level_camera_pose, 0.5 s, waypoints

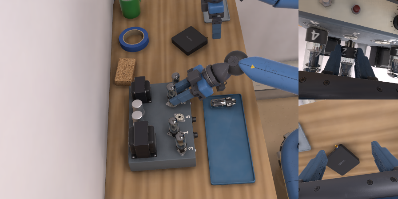R 104 1100 1177, 0 100 0, 2 0 -100, 94. L -51 1119 890, -88 45 -13, 14 0 -99, 31. Camera 1217, -9 78 62, 99 11 0
R526775544500600500502500400094 L487780472412545487514500401031

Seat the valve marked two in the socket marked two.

L487783472412546487514500401021
